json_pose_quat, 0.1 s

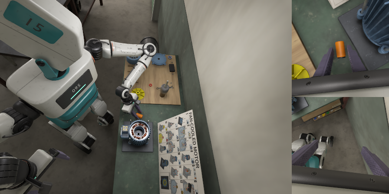R 309 -315 357, 0 0 -100, 0 -100 0, 128. L 396 174 31, 42 7 -90, 16 -99 0, 40. Base. Camera 556 -174 1019, -17 44 -88, 85 51 9
{"right": {"position": [0.309, -0.315, 0.357], "rotation": [0.000, -1.000, 0.001, 0.000], "gripper": 0.128}, "left": {"position": [0.396, 0.174, 0.031], "rotation": [0.020, -0.973, -0.077, -0.218], "gripper": 0.040}, "base": [0.000, 0.000, 0.000]}

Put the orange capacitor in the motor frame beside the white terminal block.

{"left": {"position": [0.396, 0.174, 0.020], "rotation": [0.019, -0.973, -0.077, -0.218]}}
